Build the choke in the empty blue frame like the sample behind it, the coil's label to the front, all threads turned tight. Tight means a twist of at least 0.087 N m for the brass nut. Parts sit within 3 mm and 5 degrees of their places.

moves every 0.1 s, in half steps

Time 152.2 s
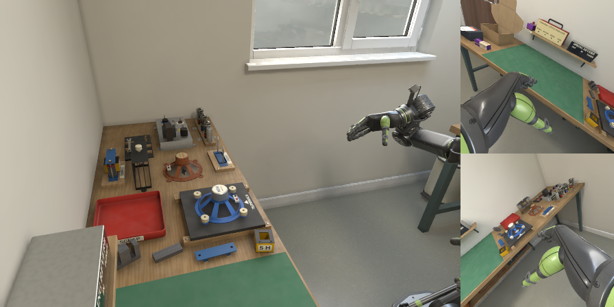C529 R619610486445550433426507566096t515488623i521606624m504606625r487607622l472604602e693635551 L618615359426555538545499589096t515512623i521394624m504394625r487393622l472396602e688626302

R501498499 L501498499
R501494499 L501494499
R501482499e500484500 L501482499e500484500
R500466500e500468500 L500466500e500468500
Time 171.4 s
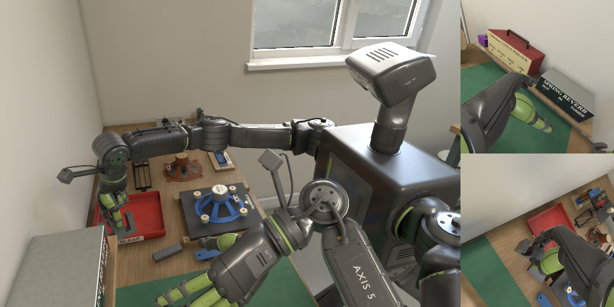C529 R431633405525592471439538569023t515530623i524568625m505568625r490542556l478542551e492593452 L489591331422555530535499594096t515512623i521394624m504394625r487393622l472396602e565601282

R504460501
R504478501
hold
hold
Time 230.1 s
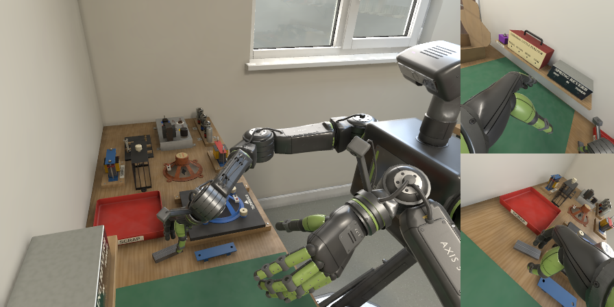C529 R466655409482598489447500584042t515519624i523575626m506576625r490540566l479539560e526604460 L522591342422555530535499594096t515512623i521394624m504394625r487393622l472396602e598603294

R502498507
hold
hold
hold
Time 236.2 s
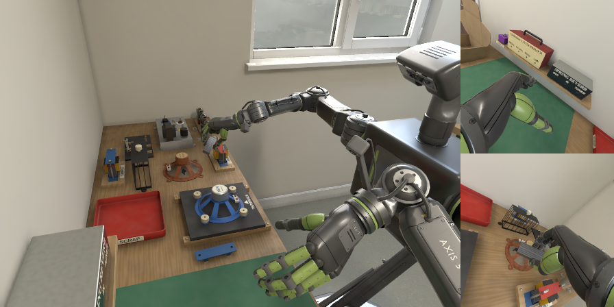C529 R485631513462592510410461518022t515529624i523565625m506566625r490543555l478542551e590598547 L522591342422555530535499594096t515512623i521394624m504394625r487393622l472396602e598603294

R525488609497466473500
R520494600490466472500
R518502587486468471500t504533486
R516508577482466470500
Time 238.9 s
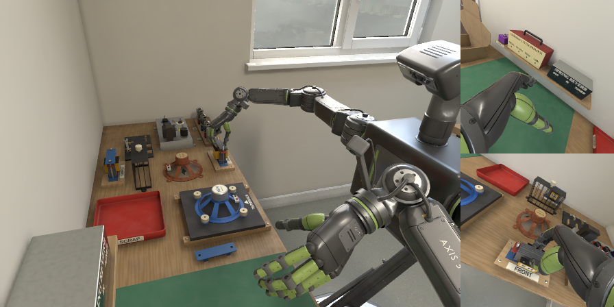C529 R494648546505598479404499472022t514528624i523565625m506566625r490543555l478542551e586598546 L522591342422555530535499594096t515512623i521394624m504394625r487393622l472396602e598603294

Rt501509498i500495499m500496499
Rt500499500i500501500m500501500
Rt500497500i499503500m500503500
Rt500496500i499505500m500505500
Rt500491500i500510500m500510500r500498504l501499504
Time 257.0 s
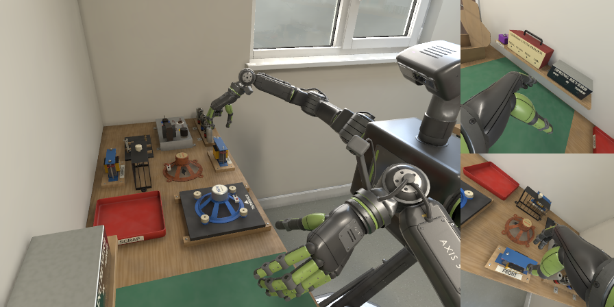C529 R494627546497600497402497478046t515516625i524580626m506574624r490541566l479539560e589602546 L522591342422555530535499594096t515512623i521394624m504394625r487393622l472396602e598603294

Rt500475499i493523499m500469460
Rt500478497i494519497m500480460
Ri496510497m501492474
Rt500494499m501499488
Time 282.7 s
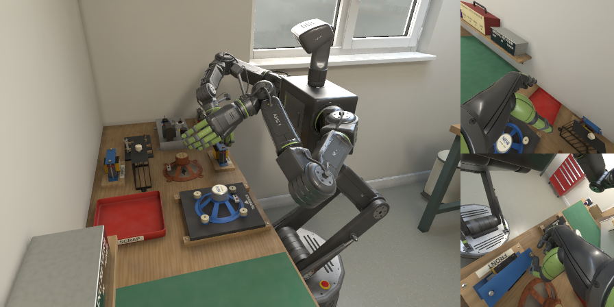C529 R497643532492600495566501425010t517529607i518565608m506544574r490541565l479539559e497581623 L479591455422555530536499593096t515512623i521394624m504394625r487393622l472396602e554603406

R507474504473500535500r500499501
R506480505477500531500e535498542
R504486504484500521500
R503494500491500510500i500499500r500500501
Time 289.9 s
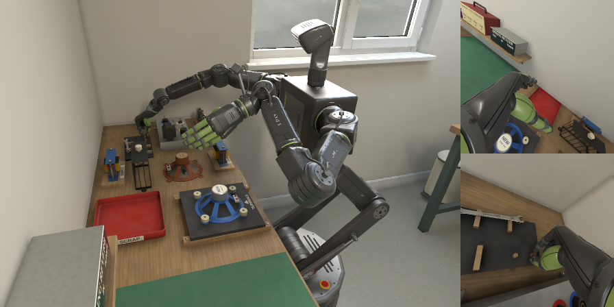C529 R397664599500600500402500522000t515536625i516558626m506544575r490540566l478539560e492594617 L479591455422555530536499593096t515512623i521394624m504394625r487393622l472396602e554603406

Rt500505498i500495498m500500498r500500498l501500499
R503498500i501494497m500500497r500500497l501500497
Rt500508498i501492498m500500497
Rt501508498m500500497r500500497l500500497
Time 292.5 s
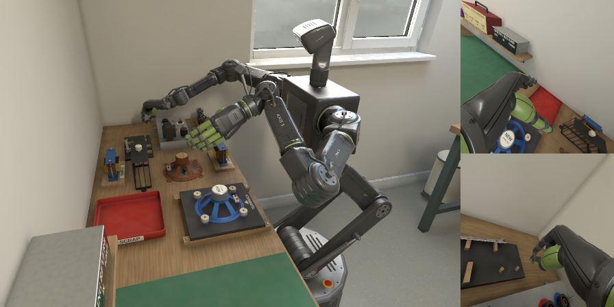C529 R403646600454589505414454520000t515536625i516557626m507544566r490541559l478540554e510592635 L484592456423556530536499593096t515512623i521394624m504394625r487393622l472396602e561603408

B448501502
B451501502
B460500502
B475500501
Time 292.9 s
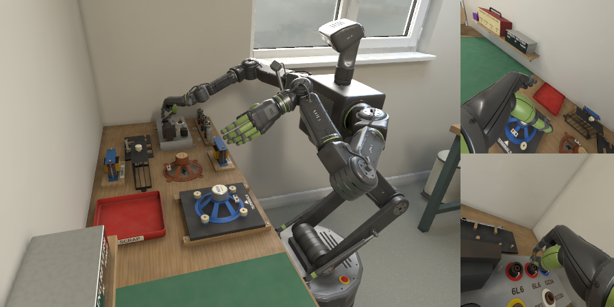C529 R425643606453588505414453520000t515536625i516557626m507544566r490541559l478540554e529592640 L508590462422555530535500594096t515512623i521394624m504394625r487393622l472396602e582603413

hold
hold
hold
hold
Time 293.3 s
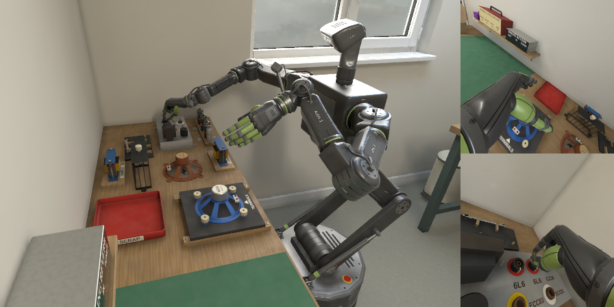C529 R425645605454588505414454519000t515536625i516557626m507544566r490541559l478540554e530592640 L507591462423556530535499594096t515512623i521394624m504394625r487393622l472396602e584603414

hold
hold
hold
hold
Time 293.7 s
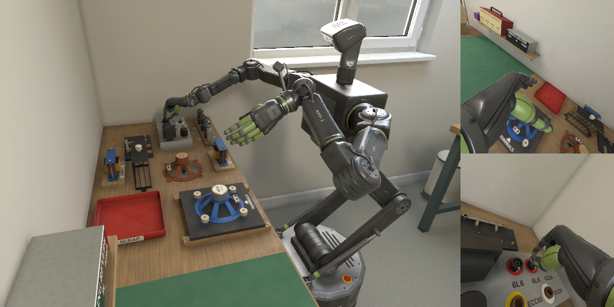C529 R426644606453588505414453520000t515536625i516557626m507544566r490541559l478540554e531592641 L508590462422555530535499594096t515512623i521394624m504394625r487393622l472396602e584603414

hold
hold
R506484497501496499500
R512472492503490497500
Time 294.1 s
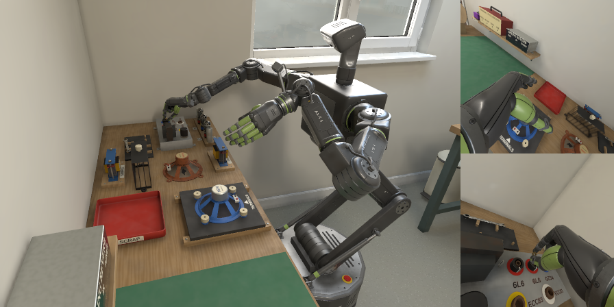C529 R426644606454589505413454518000t515536625i516557626m507544566r490541559l478540554e531592641 L508591462422555530535499594096t515512623i521394624m504394625r487393622l472396602e584603414

R530462479507482495500
R551458462511476494500
R571460448511470497500
R585468436510466501500
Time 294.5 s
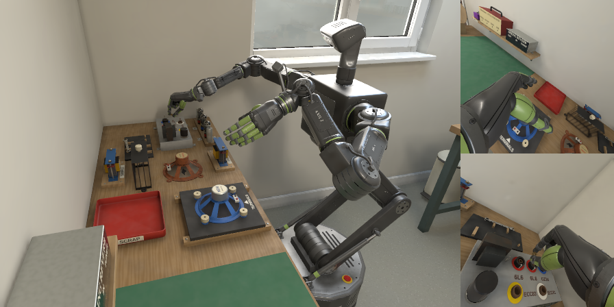C529 R436636598456590503410456500000t515536625i516557626m507544566r490541559l478540554e537589646 L508591462422555530535499594096t515512623i521394624m504394625r487393622l472396602e584603414

R592476432510466504500e535496529
R593482430510466504500e531498525
R593488430508468500500e527500521
R593494430508468494500e519498515
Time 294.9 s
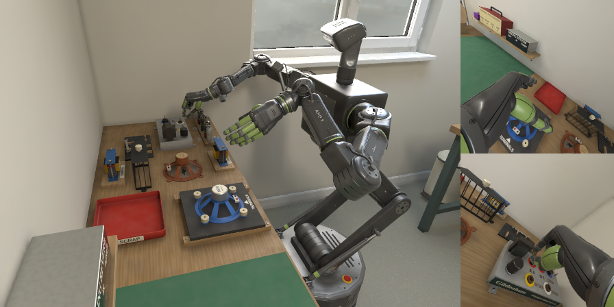C529 R453632585453589499414454478000t515536625i516557626m507544566r490541559l478540554e544588652 L508591462422555530535499594096t515512623i521394624m504394625r487393622l472396602e584603413

R593500430509466487500e512492508
R590502431508466480500e501484499
R587510431507464471500e491478489
R583518432508462464500
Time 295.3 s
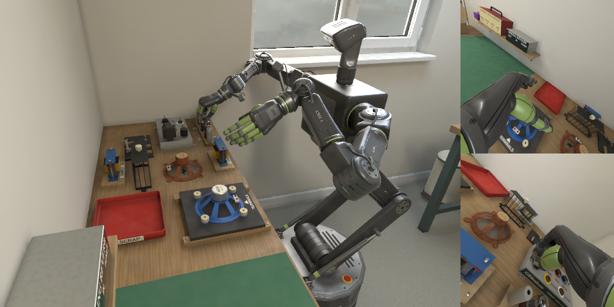C529 R473633570465593494418466454000t515536625i516557626m507544566r490541559l478540554e544585652 L508591462422555530535499594096t515512623i521394624m504394625r487393622l472396602e584603414

R571526443505464462500
R552530458503470464500
R530528476502478474500
R512522489499488486500
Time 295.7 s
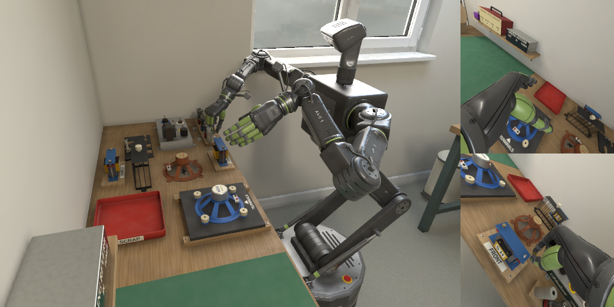C529 R488640559493600493427490432000t515536625i516557626m507544566r490541559l478540554e540582648 L508591462422555530535499594096t515512623i521394624m504394625r487393622l472396602e584603414

R506512497500494494500
hold
hold
hold
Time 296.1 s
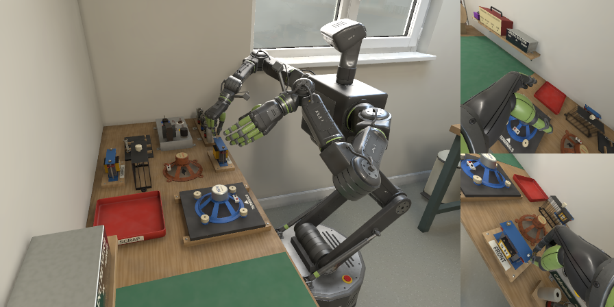C529 R488642558496600493429492430000t515536625i516557626m507544566r490541559l478540554e539582647 L508591462422555530535499594096t515512623i521394624m504394625r487393622l472396602e584603414

R506500497
R510504495
R510508495500500497500
R508510497
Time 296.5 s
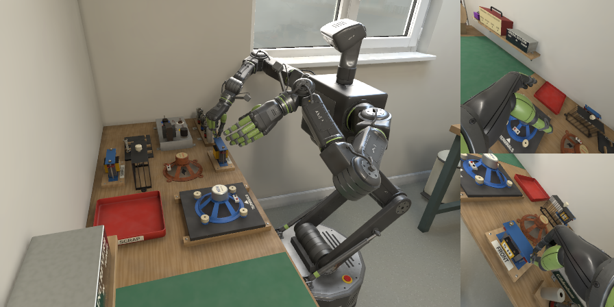C529 R490643558497600493429493430000t515536625i516557626m507544566r490541559l478540554e539583647 L508591462422555530535499594096t515512623i521394624m504394625r487393622l472396602e584603414

R504508498
R503504500
hold
hold
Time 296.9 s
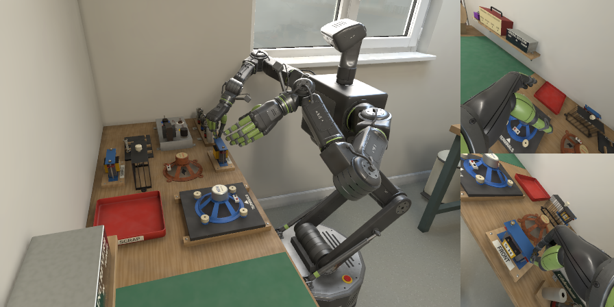C529 R490644557497600493429493430000t515536625i516557626m507544566r490541559l478540554e539583647 L508591462422555530535499594096t515512623i521394624m504394625r487393622l472396602e584603414

hold
hold
hold
hold
Rt501505499r500501499
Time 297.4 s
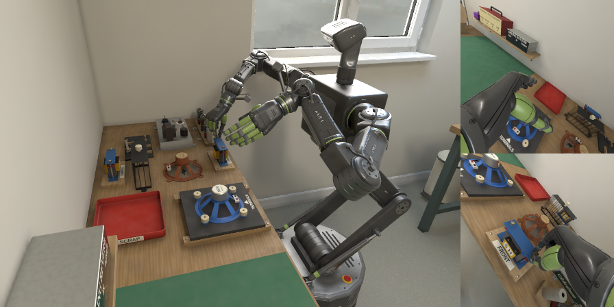C529 R490644557497600493429493430000t515536625i516557626m507544566r490541559l478540554e539583647 L508591462422555530535499594096t515512623i521394624m504394625r487393622l472396602e584603414

Rt500502499i500497499
Rt500499500i500501500r500499500
Rt500497500i500503500r500499501
Rt500495500i499505500
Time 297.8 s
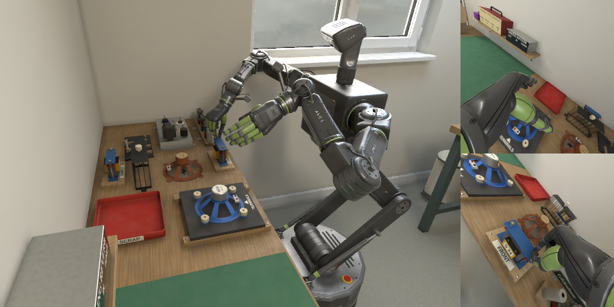C529 R490644557497600493429493430001t515536624i516559626m507544566r490541559l478540554e539583647 L508591462422555530535499594096t515512623i521394624m504394625r487393622l472396602e584603414

Rt500491500i499508499m500500502r500500502l500500502
Rt500490500i499506499m500498504r500500504
Rt500490500i500503499m500498504r500500504
Rm500499504r500500504l500500502
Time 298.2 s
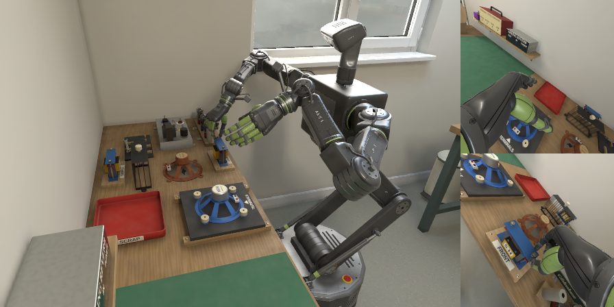C529 R490644557497600493429493430009t515530624i515565625m507543569r490540562l478540556e538583647 L508591462422555530535499594096t515512623i521394624m504394625r487393622l472396602e584603414

R503498503i500499500
R503490500t500502500r500500502l500500502
R503486500t500504500m500501502
R501486499l501499502
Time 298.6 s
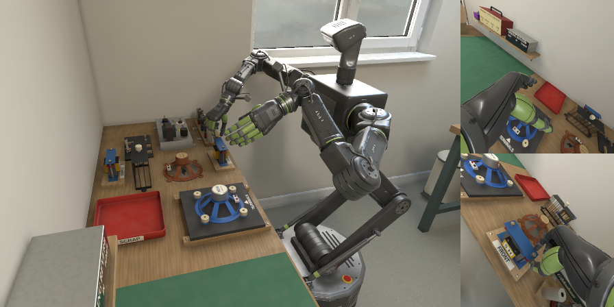C529 R490643557497600493429493430012t515526624i515565625m507542572r490540566l478540558e539583647 L508591462422555530535499594096t515512623i521394624m504394625r487393622l472396602e584603414

R500490500t500503500l501500501
Rm499501501l501500501
R503496500l500500501
Rl500499501
hold
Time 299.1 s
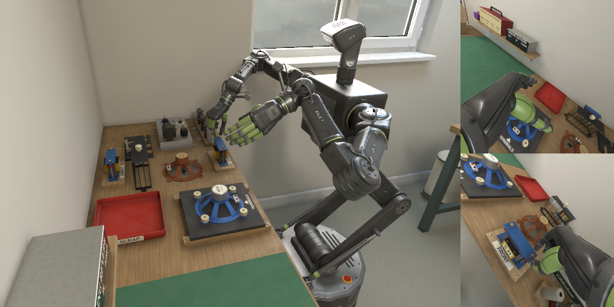C529 R490642557497600493429493430010t515529624i515564625m506544574r490540566l479539560e539582647 L508591462422555530535499594096t515512623i521394624m504394625r487393622l472396602e584603414

Rt500497501i500504501
Rt500486503i499516503
Rt500472502i499530501
Rt500467499i500534497
Rt500472496i501525495
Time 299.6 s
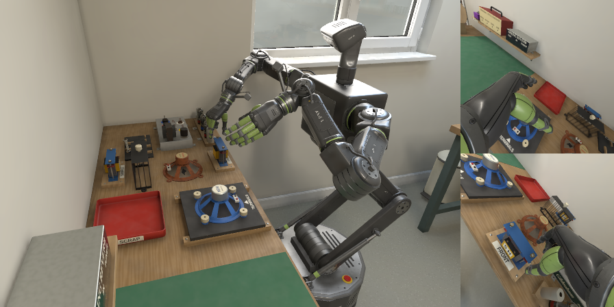C529 R490642557497600493429493430041t515510627i514587628m506544574r490540566l479539560e539582647 L508591462422555530535499594096t515512623i521394624m504394625r487393622l472396602e584603414

hold
Ri500504499
Ri500501500
hold
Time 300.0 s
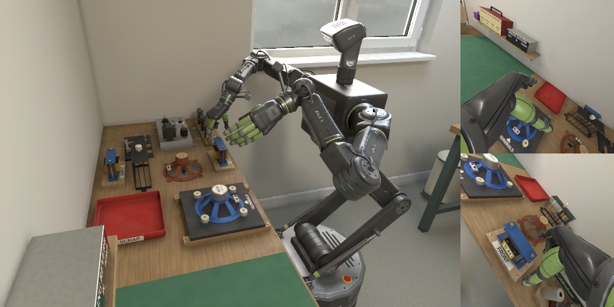C529 R490642557497600493429493430072t515488623i515606623m506544574r490540566l479539560e539582647 L508591462422555530535499594096t515512623i521394624m504394625r487393622l472396602e584603414

Rt500506501i500496501
R500498500507492498500t500516501i500488502
R500498500514480496500t500516498i500488501e486476479
R500498497513466498500t500513493i500493499
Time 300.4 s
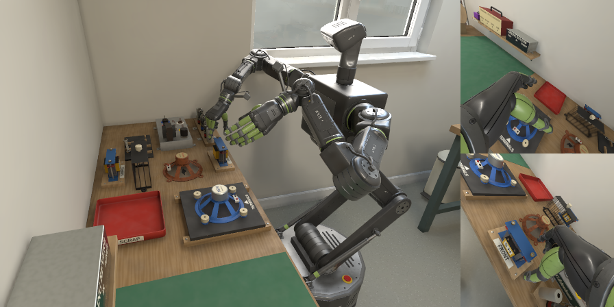C529 R490642558499600498434498425052t515502624i515593627m506544574r490540566l479539560e538580645 L508591462422555530535499594096t515512623i521394624m504394625r487393622l472396602e584603414

R500498497506454500500t501512486i500497498
R501500499501448499500t501510486i500493489
R500498500500446500500t501512489i500489482
R500500500500446500500t501512495i501490484
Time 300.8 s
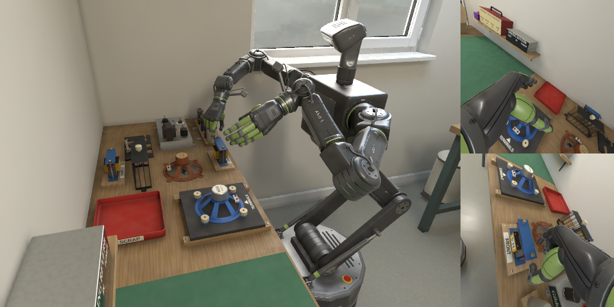C529 R490642557500600501465500406032t516516608i515581616m506544574r490540566l479539560e535582644 L508591462422555530535499594096t515512623i521394624m504394625r487393622l472396602e584603414

R501500499499446501500t501514498i501491491
R501500499499446501500t501511499i501490498
R501500499500446500500t501506500i502488500
R501500499500446500500i501490500e473506470
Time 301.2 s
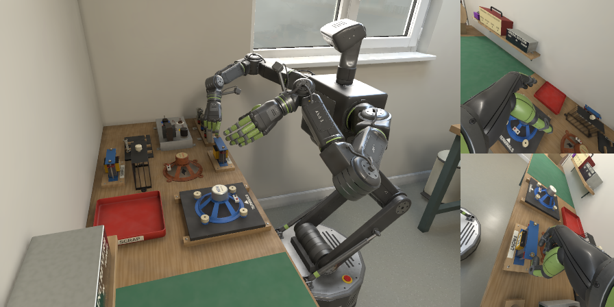C529 R490643557500600500505500400011t517530606i517569608m506544574r490540566l479539560e531586640 L508591462422555530535499594096t515512623i521394624m504394625r487393622l472396602e584603414

R501500499500448500500t500501500i500495500
R500502500500448500500t499494499i500498499
R501502499500446500500t500502497i501492496m500500498r500500498l500500498
R501500499500446500500t500501500i500499500m501500500r499500500l500500499
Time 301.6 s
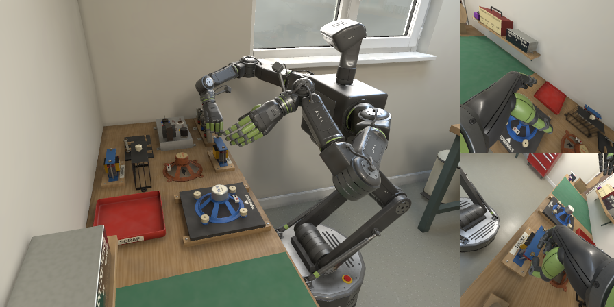C529 R489643557500600500543500410010t517528606i518563607m506544574r490540566l479539559e525588632 L508591462422555530535499594096t515512623i521394624m504394625r487393622l472396602e584603414

R501500499500448500500t501507498i501494498m500500499r500500499l500500499e474502457
R503500500501448501500t500499501i499502502m500500501r500500501l500500501
R503500500501448501500t500499501
R500498500500456500500m500500501
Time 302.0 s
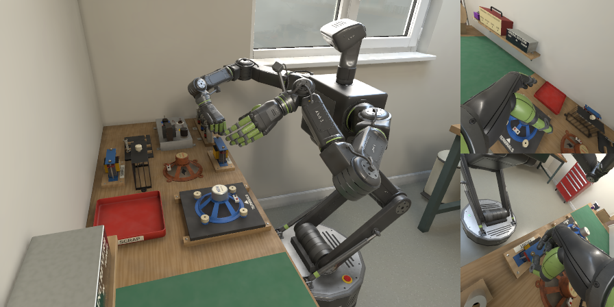C529 R490644557500600500575500434006t517531606i518561607m506543574r490540566l478539559e520589623 L508591462422555530535499594096t515512623i521394624m504394625r487393622l472396602e584603414

R500498500500468500500t500500501e487496469
R503498500500482500500i500501500
hold
hold
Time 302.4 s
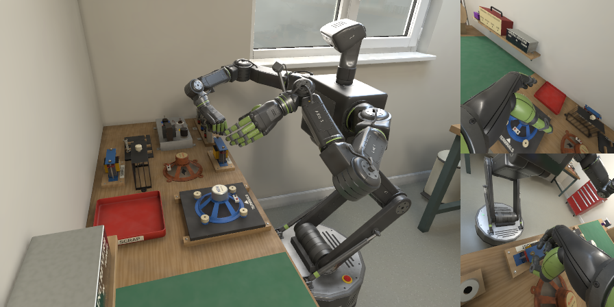C529 R490644556500600500585500447007t517531607i518563608m506543574r490540566l478539560e518588619 L508591462422555530535499594096t515512623i521394624m504394625r487393622l472396602e584603414

hold
hold
R503508500
R504516498
R504518498
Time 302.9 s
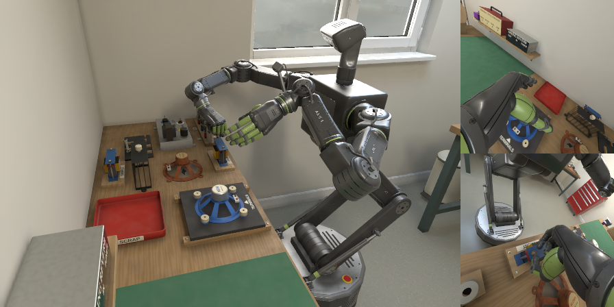C529 R490646556500600500584500446007t517531607i518563608m506543574r490540566l478539560e518589619 L508591462422555530535499594096t515512623i521394624m504394625r487393622l472396602e584603414

R503516500
R503510500
hold
hold
Rt500505500i500495500
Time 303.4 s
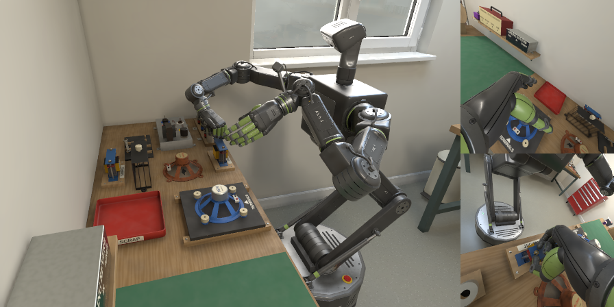C529 R490648556500600500584500446007t517531607i518563608m506543574r490540566l478539560e517590619 L508591462422555530535499594096t515512623i521394624m504394625r487393622l472396602e584603414

hold
Ri501495500
Rt500497500i501495500
Ri501495500
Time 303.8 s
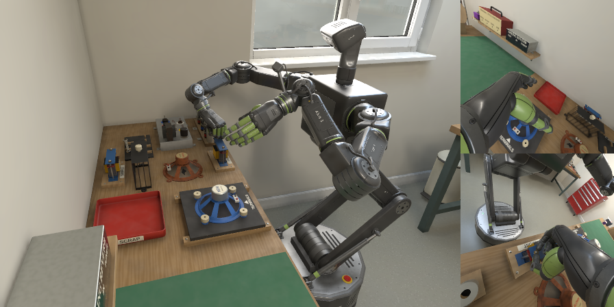C529 R490648556500600500584500446001t517535607i518558608m506543574r490540566l478539560e517590619 L508591462422555530535499594096t515512623i521394624m504394625r487393622l472396602e584603414

Rt500498499i500499499
R500498500t501508496i501493495m500500499r500500499l501500499
Rt502516492i503487491m500500497r500500497l501500497
Rt503519489i504483488
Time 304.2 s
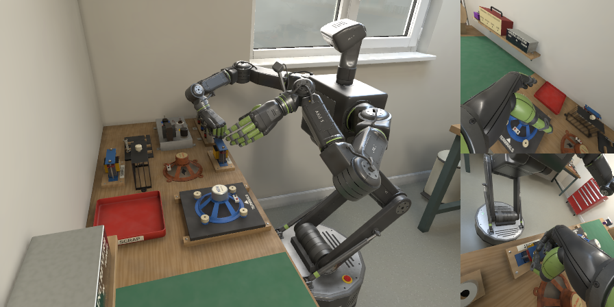C529 R490648556500600500584500446000t518535605i519556607m506543573r490540565l479539559e517590619 L508591462422555530535499594096t515512623i521394624m504394625r487393622l472396602e584603414

Rm500500497r500500497l501500497
R501498501500504500500t502519489i504481487m500500497r500500497l501501497
R501500501500522500500m500500497
R501500501500546500500m500500497r500500497l500500498
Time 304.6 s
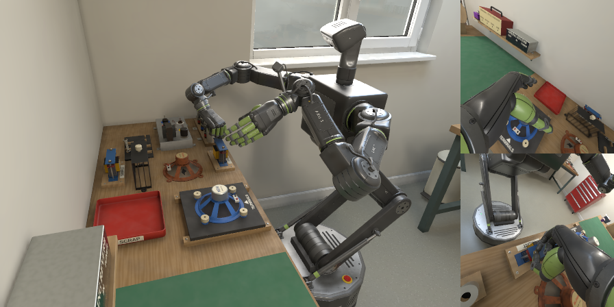C529 R490648556500600500580500441000t518536606i519556608m506544569r490540561l479540555e518590620 L508591462422555530535499594096t515512623i521394624m504394625r487393622l472396602e584603414

R500500503501574501500i504481486m500500497r500500497l500500498e533494562
R500500503501596501500
R500500506500604500500m500500497r500501498l500501498e553486578
R500500506499606501500
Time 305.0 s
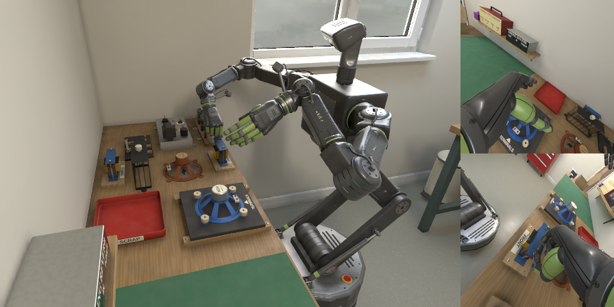C529 R489648556500600501537501407000t517536606i519556608m506544566r491540558l479540553e527588635 L508591462422555530535499594096t515512623i521394624m504394625r487393622l472396602e584603413

R502500504499594501500e546472550
R503500503500580500500m500501498r499501499l500501499
R504500504500572500500e525464517
R506500503500566500500
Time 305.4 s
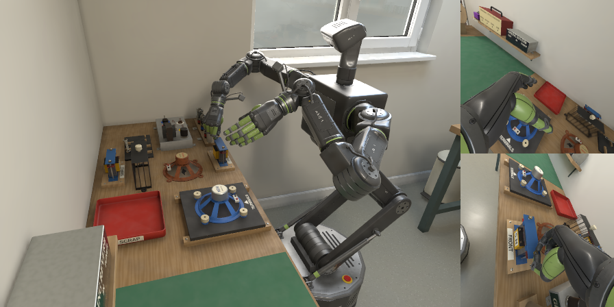C529 R489648557500600501466500406000t517536606i519556608m506545563r490541557l478541551e534582642 L508591462422555530535499594096t515512623i521394624m504394625r487393622l472396602e584603414

R506500503500564500500r500501499e510494509
R506500503500564500500e503516508
R506500503500566500500
R507500501501572499500
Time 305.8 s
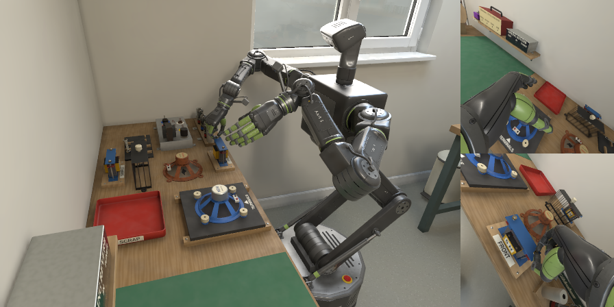C529 R489648558500600500426500433000t517536606i519556608m506545563r490542556l478541551e535582643 L508591462422555530535499594096t515512623i521394624m504394625r487393622l472396602e584603414

R507500501500576500500
R507500501501588501500
R507500501501600501500e448480426
R506500500501604501500
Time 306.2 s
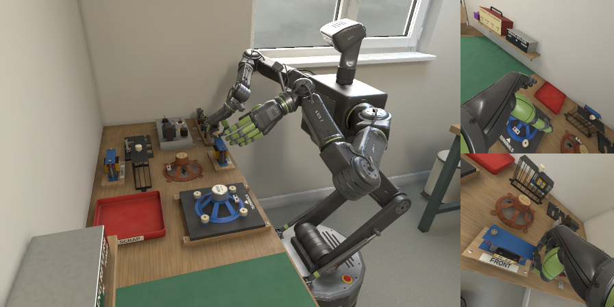C529 R490648558500600500400500492000t517536606i519556608m506545563r490542556l478541551e528579634 L508591462422555530535499594096t515512623i521394624m504394625r487393622l472396602e584603414

R506500500503608500500e446480399
R506500497501608499500
R506500497501606501500t503516490i504483487r500501500e461496406
R506500497501588501500t501507497i501492496
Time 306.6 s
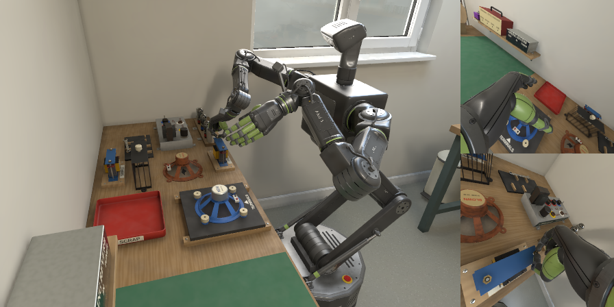C529 R491648558500600499424500565000t517536606i519556608m506545563r490542556l478541551e518577614 L508591462422555530535499594096t515512623i521394624m504394625r487393622l472396602e584603414

R503500497503568500500t500499500i500501500r500499500
R503500497501540499500t500497500i500503500r500499500
R501500499500514500500t501494502i500505500
Rt501494500i500507499m500499504r500500503l500500502
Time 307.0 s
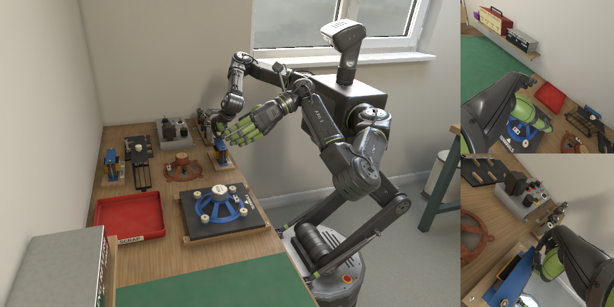C529 R491648557500600500449500586002t516535606i518558609m506545563r490542556l478541551e516578607 L508591462422555530535499594096t515512623i521394624m504394625r487393622l472396602e584603414

Rt501498500i499505499m500498507r500499504l500499503
Ri499502499m500499509r500497504l501498506
Rr500499506
Ri500499500m500501504l500500503
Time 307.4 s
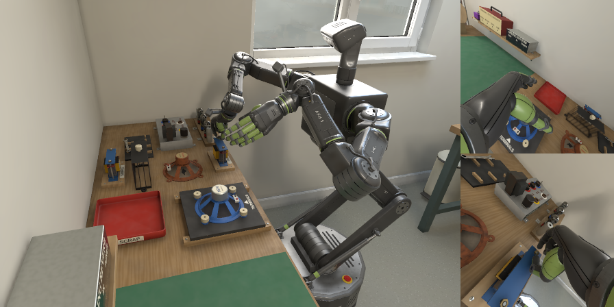C529 R491648557500600500449500586007t517531606i518563607m506543571r490539562l479539556e516578607 L508591462422555530535499594096t515512623i521394624m504394625r487393622l472396602e584603414

Rm500500502l500500502
Rm500500502r500500502l500500502
R503498503
hold
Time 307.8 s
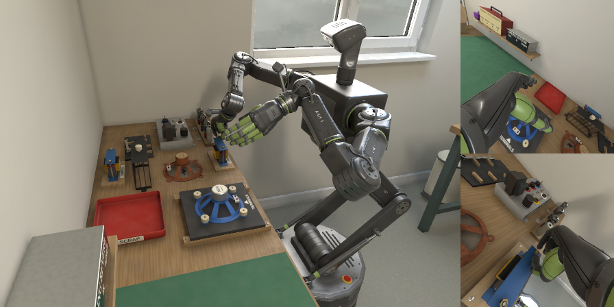C529 R491648558500600500449500586007t517531606i518563608m506543574r490540565l479539559e516578607 L508591462422555530535499594096t515512623i521394624m504394625r487393622l472396602e584603414

Rr500500501
R501498501500492500500
R501498501500472500500
R501498501500446500500
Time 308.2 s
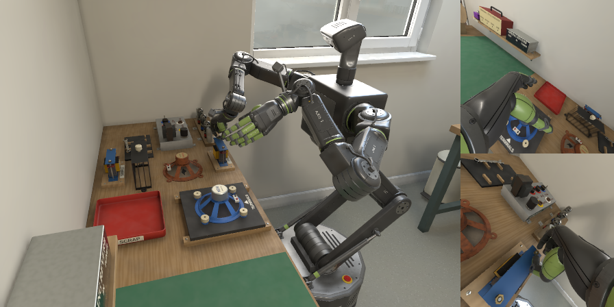C529 R491648558500600500437499577007t517531606i518563608m506543574r490540566l479539559e516578609 L508591461422555530535499594096t515512623i521394624m504394625r487393622l472396602e584603414

R500498503499420499500e523490561
R499498504499402499500
R499498504500396500500e541504591
R499498501499394501500
